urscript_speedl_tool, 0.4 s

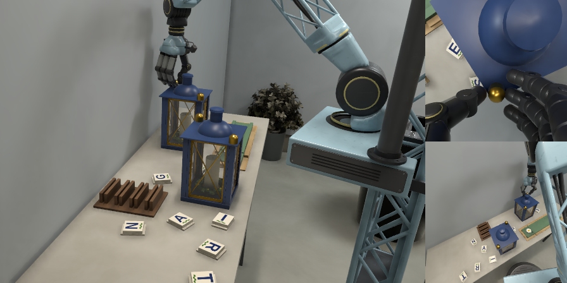R -121 415 1619, 0 100 0, -68 0 -73, 26, tips 0 -26 176, 30 23 178, 0 23 178, -30 24 178. Camera 651, 3 38 92, 100 -7 0

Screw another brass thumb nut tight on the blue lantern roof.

speedl(in_tool([0.001, -0.002, 0.000, 0.00, 0.00, 0.02]), a=5)
rq_move(246)
set_thumb([0.000, 0.047, -0.018])
set_index([0.000, -0.023, -0.008])
set_middle([0.000, -0.026, -0.008])
set_ring([0.000, -0.024, -0.008])
